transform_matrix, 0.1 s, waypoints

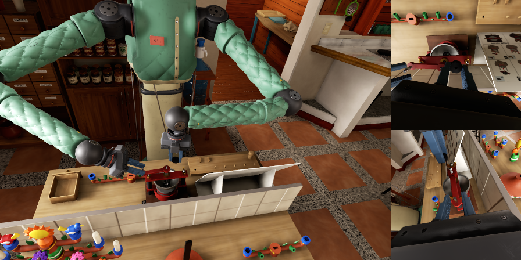R 635 -157 253, 0 82 -57, 100 0 0, 26. L 616 -17 277, 0 0 -100, 26 97 0, 27. Base. Camera 1236 -127 975, -73 21 -65, 21 97 9
right matrix: 0.000 1.000 0.004 0.635 0.572 -0.003 0.821 -0.157 0.821 0.003 -0.572 0.253; gripper: 0.026
left matrix: -0.967 0.255 -0.002 0.616 0.255 0.967 0.003 -0.017 0.003 0.002 -1.000 0.277; gripper: 0.027
base: 0.000 0.000 0.000

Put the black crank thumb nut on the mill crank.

right matrix: 0.000 1.000 0.004 0.635 0.572 -0.003 0.820 -0.157 0.820 0.002 -0.572 0.253
left matrix: -0.991 0.135 -0.004 0.628 0.135 0.991 0.004 -0.036 0.004 0.003 -1.000 0.285; gripper: 0.017
base: 0.000 0.000 0.001
